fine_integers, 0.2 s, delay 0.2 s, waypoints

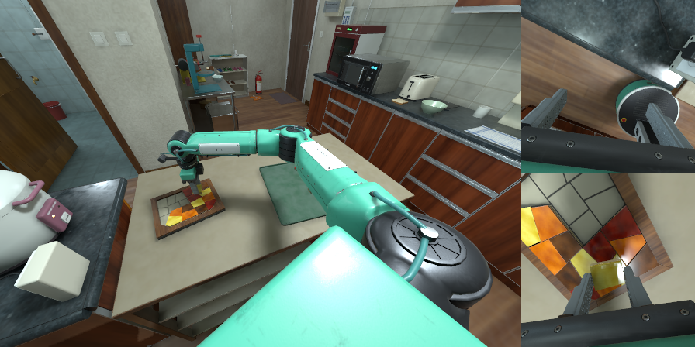R 674 -142 903, 0 0 -100, 86 -50 0, 42. L 498 465 1057, 0 0 -100, 0 -100 0, 110. Base. Head -37 42. Camera 122 -49 1428, 59 -45 -67, -61 -79 0
67355,-14210,90296,27225,15655,14,4235,49815,46494,105656,31401,23,-21,11000,0,0,0,-6545,7360

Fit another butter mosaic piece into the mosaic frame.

68526,-7762,88687,23320,20936,66,3259,49800,46418,105694,31405,26,6,11000,35,19,-1,-6421,7374
